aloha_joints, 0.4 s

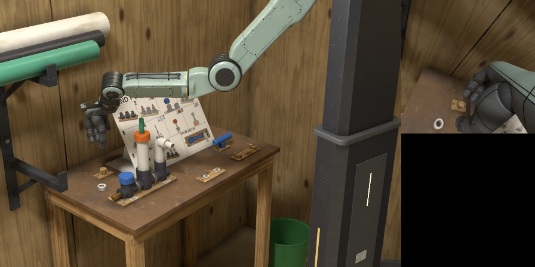R joints -53 34 55 -33 -72 65, 562 488 964, 0 0 -100, 99 -11 0, 40, tips 19 27 149, 31 86 150, 8 86 149, -14 49 80. Torso joints 835. Base. Camera -1163 1301 1801, 75 -53 -40, -58 -81 0
[-0.932, 0.596, 0.963, -0.579, -1.252, 1.139, 0.35, 0.019, 0.027, 0.149, 0.031, 0.086, 0.150, 0.008, 0.086, 0.149, -0.014, 0.049, 0.080, 0.835, 0.000, 0.000, 0.000]

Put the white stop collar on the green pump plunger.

[-0.932, 0.594, 0.978, -0.577, -1.263, 1.132, 0.35, 0.019, 0.027, 0.149, 0.031, 0.086, 0.150, 0.008, 0.086, 0.149, -0.013, 0.049, 0.080, 0.816, 0.000, 0.000, 0.000]
